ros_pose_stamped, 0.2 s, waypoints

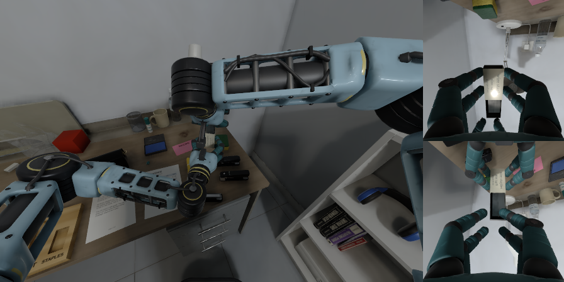R 510 -2 300, 71 -14 -70, 18 98 -1, 18, tips 18 -17 131, 19 17 131, -19 17 131, -19 -17 131. L 516 6 196, 98 -19 -7, 19 98 1, 29, tips 19 22 131, 19 -23 131, -19 -22 131, -19 23 131. Base. Head 0 42. Camera 138 0 543, 74 0 -67, 0 -100 0
right_pose: {position: {x: 0.5102, y: -0.0019, z: 0.3000}, orientation: {x: 0.084, y: 0.917, z: -0.040, w: 0.388}}
right_gripper: {position: 0.0183}
right_thumb: {thumb_x: 0.0185, thumb_y: -0.0175, thumb_z: 0.1308}
right_index: {index_x: 0.0186, index_y: 0.0170, index_z: 0.1313}
right_middle: {middle_x: -0.0186, middle_y: 0.0170, middle_z: 0.1309}
right_ring: {ring_x: -0.0186, ring_y: -0.0168, ring_z: 0.1312}
left_pose: {position: {x: 0.5161, y: 0.0063, z: 0.1955}, orientation: {x: 0.074, y: 0.729, z: -0.061, w: 0.678}}
left_gripper: {position: 0.0288}
left_thumb: {thumb_x: 0.0186, thumb_y: 0.0224, thumb_z: 0.1306}
left_index: {index_x: 0.0186, index_y: -0.0226, index_z: 0.1306}
left_middle: {middle_x: -0.0186, middle_y: -0.0223, middle_z: 0.1307}
left_ring: {ring_x: -0.0186, ring_y: 0.0227, ring_z: 0.1307}
base: {forward: 0.0000, left: 0.0000, turn_left: 0.000}
head: {pan: 0.001, tilt: 0.732}

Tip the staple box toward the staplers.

right_pose: {position: {x: 0.5137, y: -0.0032, z: 0.2916}, orientation: {x: 0.083, y: 0.917, z: -0.037, w: 0.388}}
right_gripper: {position: 0.0184}
right_thumb: {thumb_x: 0.0185, thumb_y: -0.0176, thumb_z: 0.1307}
right_index: {index_x: 0.0186, index_y: 0.0173, index_z: 0.1313}
right_middle: {middle_x: -0.0186, middle_y: 0.0170, middle_z: 0.1315}
right_ring: {ring_x: -0.0186, ring_y: -0.0174, ring_z: 0.1315}
left_pose: {position: {x: 0.5167, y: -0.0038, z: 0.1947}, orientation: {x: 0.072, y: 0.724, z: -0.061, w: 0.683}}
left_gripper: {position: 0.0140}
left_thumb: {thumb_x: 0.0186, thumb_y: 0.0162, thumb_z: 0.1288}
left_index: {index_x: 0.0176, index_y: -0.0145, index_z: 0.1286}
left_middle: {middle_x: -0.0196, middle_y: -0.0133, middle_z: 0.1278}
left_ring: {ring_x: -0.0196, ring_y: 0.0146, ring_z: 0.1284}
head: {pan: 0.002, tilt: 0.732}
